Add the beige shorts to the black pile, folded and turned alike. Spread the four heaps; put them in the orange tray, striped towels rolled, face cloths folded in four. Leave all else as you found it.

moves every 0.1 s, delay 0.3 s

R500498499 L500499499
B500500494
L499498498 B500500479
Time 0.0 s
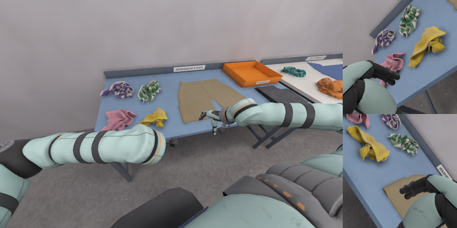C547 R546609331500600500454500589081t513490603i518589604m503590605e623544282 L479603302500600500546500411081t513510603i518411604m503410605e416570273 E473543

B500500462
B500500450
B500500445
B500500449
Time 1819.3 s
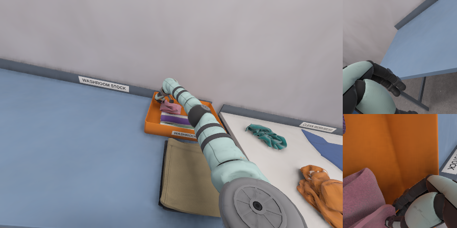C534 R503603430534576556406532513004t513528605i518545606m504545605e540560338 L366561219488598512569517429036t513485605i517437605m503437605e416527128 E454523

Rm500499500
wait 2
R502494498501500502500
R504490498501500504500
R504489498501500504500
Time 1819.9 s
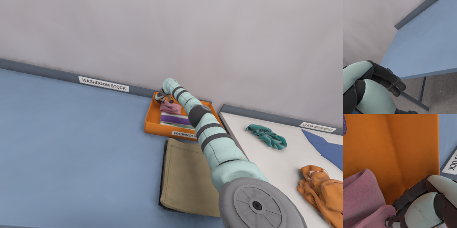C534 R503603429534576556406532513005t513528605i518544606m504545606e541560338 L366561219488598512569517429036t513485605i517437605m503437605e416527128 E454523

R504490498500500504500
R505491498500500504500
R505492499500500504500
R506492499500500504500
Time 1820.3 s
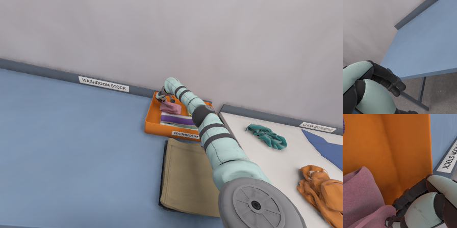C534 R504600429531576557405528514005t513528605i518544606m504545606e545559338 L366561219488598513569517429036t513485605i517437605m503437605e416527128 E454523

R505492499500500504500
R506491499500500504500
R506492499500500504500
R503495499
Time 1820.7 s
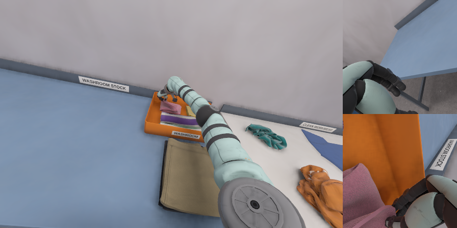C534 R506598429526578557404523514005t513528605i518544606m504545606e549559338 L366561219488598512569517429036t513485605i517437605m503437605e416527128 E454523

hold
hold
hold
R501498498
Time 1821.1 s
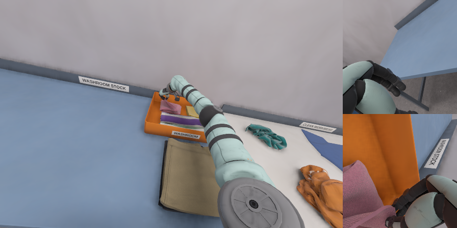C534 R507595430523579557403518514004t512528605i518544606m504545606e551558338 L366561219488598512569517429036t513485605i517437605m503437605e416527128 E454523

R503497498500500501500
R506495499500500503500
R507494500501500504500
R508495500501501504500
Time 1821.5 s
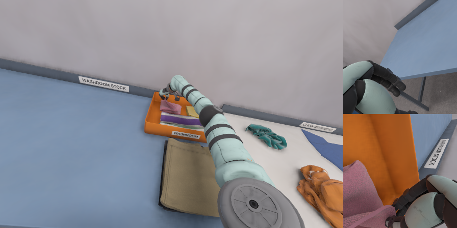C534 R508595430522579556403518514004t512528605i518544606m504545606e551558338 L366561219488598512569517429036t513485605i517437605m503437605e416527128 E454523

R508495500500500503500
R508494499500500503500
R508494499501500504500
R508494500501500504500
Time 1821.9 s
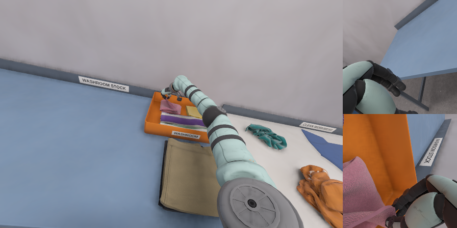C534 R510593430518580557402512515004t512528605i518544606m504545606e555558338 L366561219488598512569517429036t513485605i517437605m503437605e416527128 E454523

R508495500501500504500
R508495500501500504500
R508495500500500504500
R508498500500501504500
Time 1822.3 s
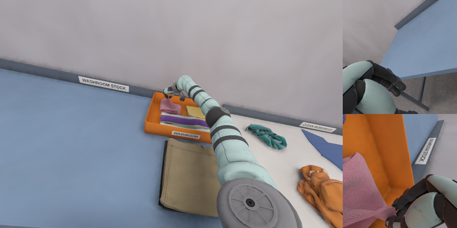C534 R513592431514580558401507514004t512528605i518544606m504545606e558558337 L366561219488598512569517429036t513485605i517437605m503437605e416527128 E454523

R509499500501501504500
R509499501501501504500
R509500501501501504500
R509500500501501505500
